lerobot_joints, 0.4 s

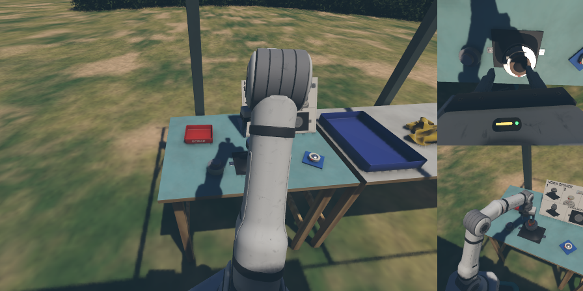R joints 36 27 91 0 63 -21, 509 -333 179, 0 0 -100, -27 -96 0, 66. Torso joints 427. Camera -2 109 668, 67 -37 -65, -48 -88 0
{"j1.pos": 36.5, "j2.pos": 26.5, "j3.pos": 90.7, "j4.pos": -0.2, "j5.pos": 62.9, "j6.pos": -21.0, "grip.pos": 60, "t1.pos": 427.0}

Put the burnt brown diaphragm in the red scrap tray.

{"j1.pos": 38.7, "j2.pos": 28.0, "j3.pos": 88.3, "j4.pos": -0.6, "j5.pos": 64.0, "j6.pos": -16.1, "grip.pos": 60, "t1.pos": 427.0}
